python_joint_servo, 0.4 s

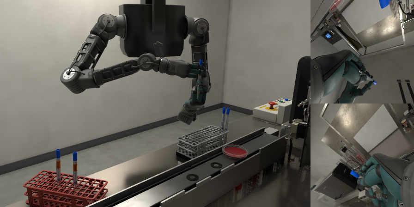R joints 28 37 -50 125 45 -29 88, 434 74 1218, -16 97 -20, 99 15 -4, 7, tips 16 35 124, 23 56 125, 6 58 124, -10 43 56. L joints -4 10 -39 90 29 65 143, 432 79 1158, 7 -2 100, -99 9 8, 8, tips 16 -35 123, 23 -59 124, 6 -59 123, -10 -40 62. Torso joints 509. Base. Camera 1466 -450 1398, -91 29 -28, 30 95 1
right.servo_j([0.494, 0.648, -0.867, 2.183, 0.781, -0.511, 1.538])
right.gripper.move(0.007)
right.move_thumb(0.016, 0.035, 0.124)
right.move_index(0.023, 0.056, 0.125)
right.move_middle(0.006, 0.058, 0.124)
right.move_ring(-0.010, 0.043, 0.056)
left.servo_j([-0.065, 0.182, -0.675, 1.574, 0.506, 1.128, 2.501])
left.gripper.move(0.008)
left.move_thumb(0.016, -0.035, 0.123)
left.move_index(0.023, -0.059, 0.124)
left.move_middle(0.006, -0.059, 0.123)
left.move_ring(-0.010, -0.040, 0.062)
torso.move(0.509)
base.move(0.000, 0.000, 0.000)

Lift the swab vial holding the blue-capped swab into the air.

right.servo_j([0.490, 0.648, -0.870, 2.180, 0.780, -0.505, 1.534])
right.gripper.move(0.000)
right.move_thumb(0.018, 0.049, 0.120)
right.move_index(0.021, 0.047, 0.122)
right.move_middle(0.006, 0.053, 0.122)
left.servo_j([-0.065, 0.182, -0.675, 1.575, 0.507, 1.125, 2.500])
left.gripper.move(0.011)
left.move_thumb(0.015, -0.032, 0.125)
left.move_index(0.023, -0.057, 0.125)
left.move_middle(0.006, -0.058, 0.125)
left.move_ring(-0.010, -0.040, 0.066)
